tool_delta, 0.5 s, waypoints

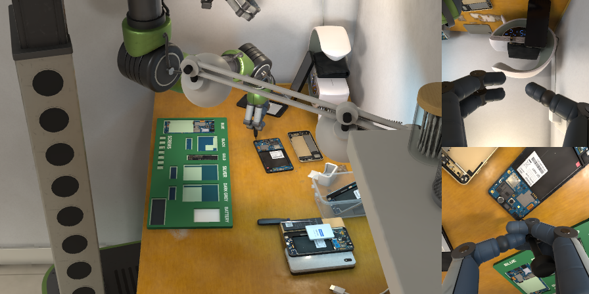R 102 1004 1486, -2 100 -1, -43 -2 -90, 0, tips 0 4 125, 12 -2 128, -12 3 128. L 98 752 1655, 77 64 -8, 8 4 100, 24, tips 0 21 130, 12 -20 130, -12 -20 130. Base. Camera 1054, 0 58 81, 100 0 0

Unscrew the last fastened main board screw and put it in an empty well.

R499500504t500514487i500486490m500488492 L500500500500500500501t500500500i500500500m500500500 B500500500
